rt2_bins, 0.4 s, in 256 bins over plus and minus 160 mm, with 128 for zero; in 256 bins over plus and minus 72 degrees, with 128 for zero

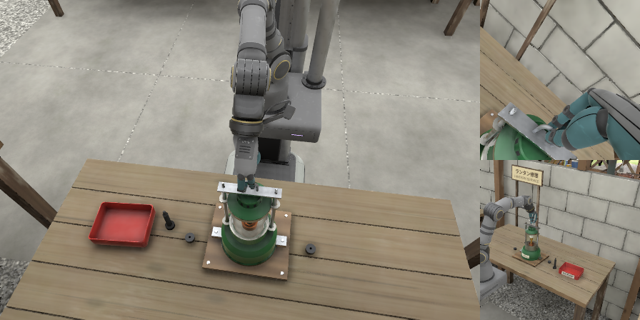R 551 -1 309, -3 4 -100, 100 -7 -3, 0, tips 13 32 105, 19 43 106, 3 45 105. Base. Camera 907 44 868, -59 -11 -80, -15 99 -2

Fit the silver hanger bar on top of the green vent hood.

0 128 128 126 128 128 128 255 128 128 128 128 128 128 128 128 128 128 128 128
